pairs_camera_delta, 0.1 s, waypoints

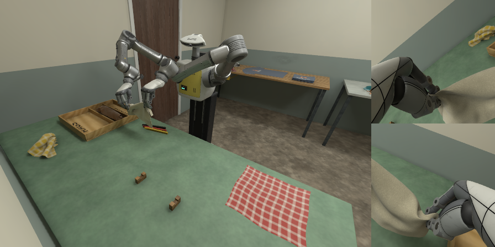R -354 -103 1024, 18 95 25, -52 30 -80, 0, tips 19 52 131, 31 60 137, 6 50 132, -11 52 132. L -202 -95 887, -16 92 36, 63 -19 75, 0, tips 18 -49 132, 28 -58 137, 6 -47 133, -11 -52 132. Base. Camera 1410, 3 -87 -50

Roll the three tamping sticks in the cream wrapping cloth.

R: position x=+1 y=+5 z=-21 rotation rx=-4.1 ry=+1.7 rz=-4.2 grip=+1 thumb thumb_x=+2 thumb_y=+22 thumb_z=-12 index index_x=-10 index_y=-22 index_z=-9 middle middle_x=+0 middle_y=-3 middle_z=-2 ring ring_x=+0 ring_y=+1 ring_z=+0 | L: position x=-7 y=-6 z=-29 rotation rx=+1.1 ry=+0.4 rz=-0.8 thumb thumb_x=+0 thumb_y=-9 thumb_z=-3 index index_x=-5 index_y=+14 index_z=-5 middle middle_x=+0 middle_y=-1 middle_z=+1 | base forward=+0 left=+0 turn_left=+0.0
